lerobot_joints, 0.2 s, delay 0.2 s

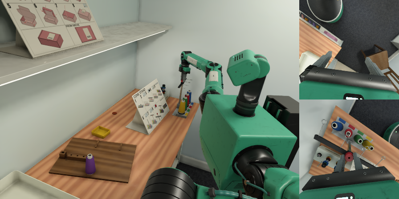R joints 70 114 -80 41 -79 90 93, 30 -985 268, -1 -1 -100, -25 97 -1, 27. L joints 2 117 11 108 120 -94 21, 432 487 428, 0 0 -100, 0 100 0, 110. Torso joints 615. Base. Camera 491 679 881, -11 -89 -43, -99 8 8
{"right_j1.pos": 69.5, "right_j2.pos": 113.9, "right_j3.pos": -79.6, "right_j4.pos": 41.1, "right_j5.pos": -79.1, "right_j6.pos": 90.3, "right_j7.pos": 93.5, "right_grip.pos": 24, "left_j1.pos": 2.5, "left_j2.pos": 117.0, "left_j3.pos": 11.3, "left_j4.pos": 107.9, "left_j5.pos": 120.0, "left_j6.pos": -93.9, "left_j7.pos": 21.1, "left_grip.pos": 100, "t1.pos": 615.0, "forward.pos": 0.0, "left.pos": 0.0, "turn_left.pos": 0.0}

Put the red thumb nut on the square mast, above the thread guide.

{"right_j1.pos": 68.1, "right_j2.pos": 114.1, "right_j3.pos": -80.3, "right_j4.pos": 41.4, "right_j5.pos": -76.9, "right_j6.pos": 89.6, "right_j7.pos": 141.1, "right_grip.pos": 0, "left_j1.pos": 2.4, "left_j2.pos": 117.1, "left_j3.pos": 11.3, "left_j4.pos": 107.8, "left_j5.pos": 120.0, "left_j6.pos": -93.9, "left_j7.pos": 21.0, "left_grip.pos": 100, "t1.pos": 614.7, "forward.pos": 0.1, "left.pos": 0.1, "turn_left.pos": 0.0}
